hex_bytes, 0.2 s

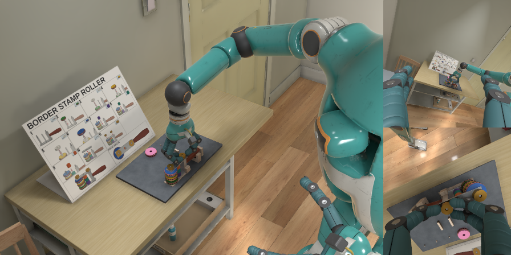R -76 929 1029, -1 100 -1, -84 -1 -54, 14, tips 0 -19 130, 12 12 131, -12 12 131. L 124 601 501, -69 7 72, 63 -43 65, 126, tips 0 75 145, 12 -74 147, -12 -74 147. Base. Camera 993, -3 62 78, 100 5 0

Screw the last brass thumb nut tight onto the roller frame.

800800800800800800F388008687CE8007DC7D18007BB7D7800800800800800800000800800800800800800800800800800800800
